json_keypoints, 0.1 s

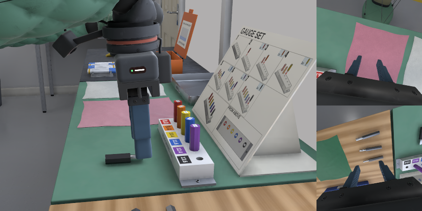R 710 -606 173, 6 0 -100, -5 100 0, 55. L 692 -28 101, -33 -1 -94, -4 100 0, 44. Base. Camera 692 -1043 362, 9 95 -31, 100 -10 0
{"right": {"points": [702.1, -606.1, 292.9, 711.4, -643.8, 173.2, 707.8, -568.5, 173.0]}, "left": {"points": [731.6, -26.5, 214.8, 691.1, 4.5, 101.5, 693.5, -59.9, 101.4]}, "base": [0.0, 0.0, 0.000]}

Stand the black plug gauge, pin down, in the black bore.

{"right": {"points": [678.8, -560.6, 277.9, 699.4, -596.9, 159.2, 695.7, -521.7, 159.4]}, "left": {"points": [725.7, 28.5, 224.3, 690.0, 59.9, 109.5, 692.5, -4.5, 109.2]}}
